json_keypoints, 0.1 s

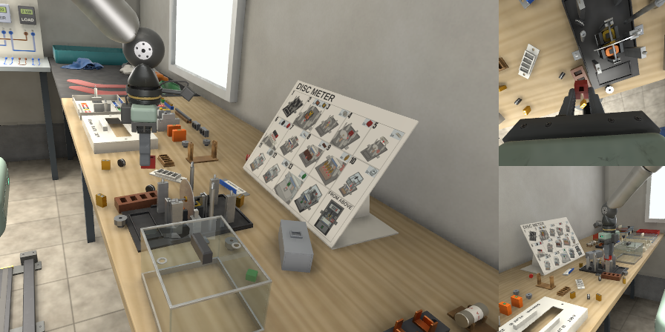R 411 -114 119, 0 0 -100, -27 -96 0, 23. Base. Camera 229 -834 414, 49 79 -38, 87 -49 10
{"arm": {"points": [411.2, -114.3, 238.5, 417.1, -92.9, 118.6, 405.5, -134.7, 118.4]}, "base": [0.0, 0.0, 0.000]}

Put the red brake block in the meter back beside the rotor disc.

{"arm": {"points": [424.9, -141.4, 248.5, 433.4, -127.1, 128.4, 415.4, -156.3, 128.6]}, "base": [0.0, -0.2, 0.000]}
